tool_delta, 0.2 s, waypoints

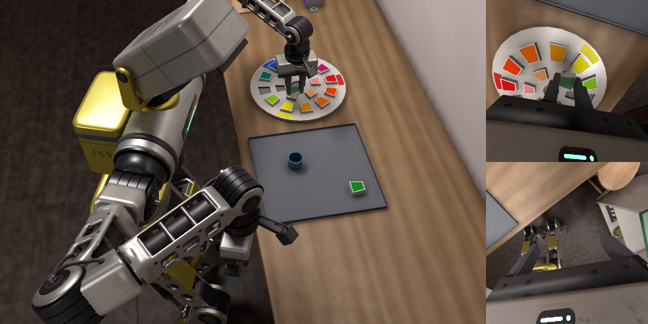R -24 880 483, 0 100 0, -19 0 -98, 110. L 123 1102 1151, 1 100 0, -99 1 -17, 26. Base. Camera 1172, -2 78 63, 100 3 0

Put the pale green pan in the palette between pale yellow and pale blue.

R500500500 L455516504500500500496 B500500500
